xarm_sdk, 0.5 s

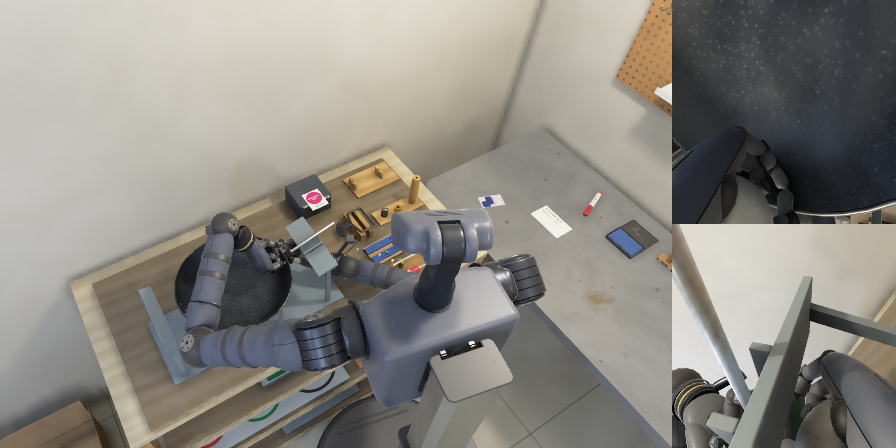R 496 212 177, -27 87 42, 95 31 -4, 0, tips 17 35 107, 19 53 108, 7 45 63, -10 43 56, -22 42 51. L 488 212 181, 28 -82 -50, 70 -18 69, 0, tips 18 -36 106, 19 -54 108, 6 -44 70, -10 -40 62, -22 -40 56. Base. Camera -417 386 1478, 58 -22 -78, -33 -94 2
right.set_servo_cartesian([495.7, 211.5, 177.5, -5.7, -65.0, -66.6])
right.set_gripper_position(0)
right.move_thumb(17.5, 35.4, 106.9)
right.move_index(19.0, 53.0, 107.6)
right.move_middle(6.7, 45.3, 63.0)
right.move_ring(-10.3, 43.2, 55.8)
right.move_little(-21.9, 42.0, 51.2)
left.set_servo_cartesian([487.8, 211.8, 181.4, 125.7, 31.3, 39.5])
left.set_gripper_position(0)
left.move_thumb(17.8, -35.7, 106.2)
left.move_index(18.8, -53.9, 107.8)
left.move_middle(6.1, -44.0, 69.8)
left.move_ring(-9.7, -39.7, 62.0)
left.move_little(-21.5, -39.7, 56.0)
base.move(0.0, 0.0, 0.0)

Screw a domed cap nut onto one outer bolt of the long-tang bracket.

right.set_servo_cartesian([495.4, 212.3, 178.5, -5.7, -65.1, -66.6])
right.set_gripper_position(2)
right.move_thumb(19.0, 39.9, 105.4)
right.move_index(19.9, 48.5, 104.7)
right.move_middle(6.7, 44.8, 63.1)
right.move_ring(-10.4, 43.5, 55.4)
right.move_little(-21.4, 41.7, 51.8)
left.set_servo_cartesian([488.6, 212.6, 178.4, 120.9, -7.2, 17.0])
left.set_gripper_position(5)
left.move_thumb(17.9, -39.8, 105.0)
left.move_index(19.0, -50.9, 106.5)
left.move_middle(6.1, -44.0, 66.8)
left.move_ring(-9.6, -40.7, 60.8)
left.move_little(-21.5, -40.7, 54.0)
